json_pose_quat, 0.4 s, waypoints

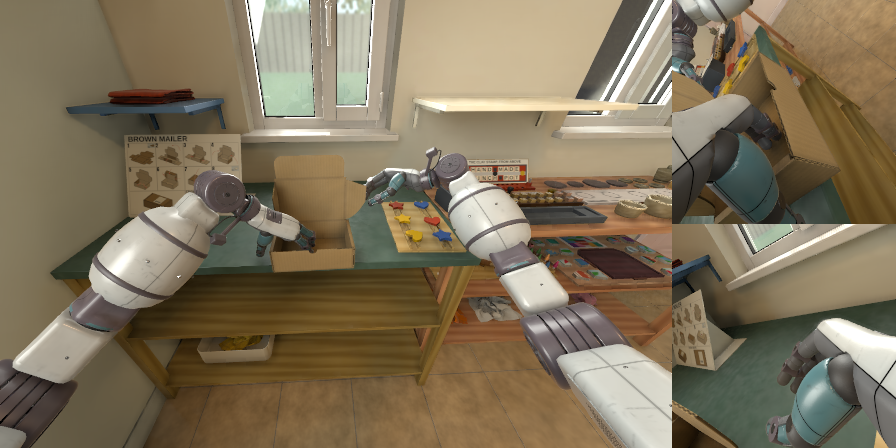R 944 -149 115, -20 82 -54, 97 23 0, 42, tips 21 27 153, 30 89 155, 6 89 155. L 795 114 23, 35 7 -94, -10 99 4, 118, tips 21 10 153, 28 -130 153, 6 -126 154. Base. Head -3 33. Camera 264 -5 444, 84 -5 -53, -5 -100 0
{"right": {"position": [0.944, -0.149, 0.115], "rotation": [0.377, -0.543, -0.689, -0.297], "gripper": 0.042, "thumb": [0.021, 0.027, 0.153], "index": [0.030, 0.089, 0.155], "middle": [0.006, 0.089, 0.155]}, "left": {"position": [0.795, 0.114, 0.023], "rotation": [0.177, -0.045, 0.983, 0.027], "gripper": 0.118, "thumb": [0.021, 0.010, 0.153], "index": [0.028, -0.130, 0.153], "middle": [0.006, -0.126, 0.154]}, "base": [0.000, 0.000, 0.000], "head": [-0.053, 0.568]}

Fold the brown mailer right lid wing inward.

{"right": {"position": [0.938, -0.108, 0.110], "rotation": [0.378, -0.543, -0.689, -0.296], "index": [0.030, 0.090, 0.155]}, "left": {"position": [0.797, 0.116, 0.002], "rotation": [0.171, -0.041, 0.982, 0.075], "gripper": 0.103, "thumb": [0.021, 0.010, 0.152], "index": [0.036, -0.108, 0.158], "middle": [0.006, -0.127, 0.154]}, "head": [-0.052, 0.570]}
